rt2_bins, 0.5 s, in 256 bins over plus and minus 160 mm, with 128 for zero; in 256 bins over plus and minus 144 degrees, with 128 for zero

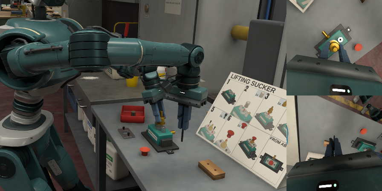R 523 -232 192, 0 1 -100, -83 56 1, 4. L 466 35 103, 29 -15 -94, -48 -88 -1, 29. Base. Camera 417 -1061 547, -2 95 -31, 100 4 5

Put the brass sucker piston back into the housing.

0 128 128 128 128 128 128 255 128 128 114 128 128 128 255 128 128 128
